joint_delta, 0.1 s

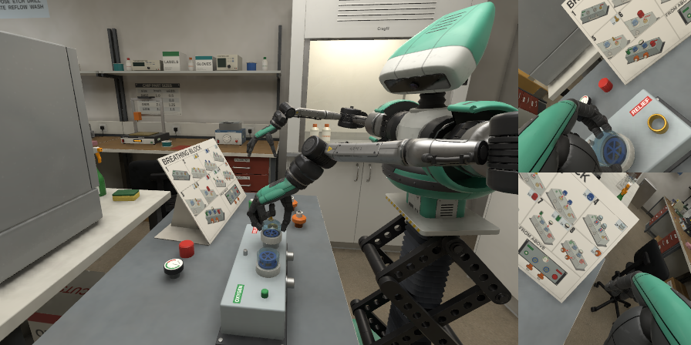R joints 99 74 -86 105 -107 65 -146, 544 -337 193, 0 0 -100, 100 0 0, 96, tips 15 -12 123, 21 106 124, 4 106 125, -13 107 122, -28 104 102. L joints 124 70 -124 128 61 -57 61, 465 213 132, 0 0 -100, -99 12 0, 42, tips 15 -18 124, 24 -74 125, 6 -74 125, -10 -43 56, -22 -42 51. Torso joints 270. Base. Camera 433 799 438, 10 -95 -28, -99 -11 1

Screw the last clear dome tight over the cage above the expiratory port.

Rt500500500 L491498497499489506506485t502481496i499509498m500510497r500501500l500500500 B500500500
